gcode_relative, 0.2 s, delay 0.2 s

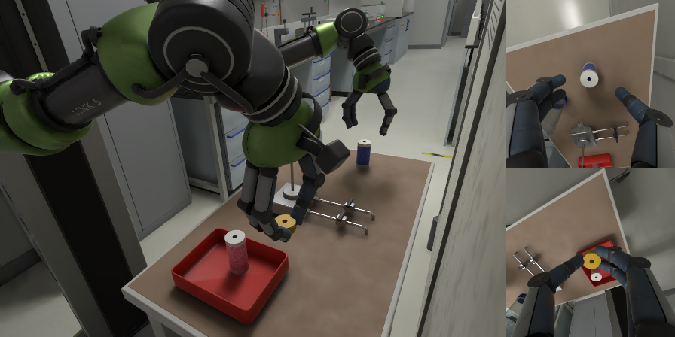R 609 83 177, 0 0 -100, -18 -98 0, 15, tips 0 -17 144, 12 14 146, -12 17 146. L 490 572 117, 0 0 -100, 99 -16 0, 72, tips 0 45 146, 12 -44 147, -12 -45 147. Camera 797 -148 410, -63 62 -47, 73 68 -9

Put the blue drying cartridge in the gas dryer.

T1 G91 G1 X0.0 Y0.0 Z0.0 A0.0 B0.0 C0.0 S0.7
T2 G91 G1 X-0.3 Y0.2 Z-17.0 A0.0 B0.0 C0.0 S35.2
T2 M100 (thumb) 0.0 -7.8 0.0
T2 M100 (index) 0.0 7.6 0.0
T2 M100 (middle) 0.0 7.6 0.0
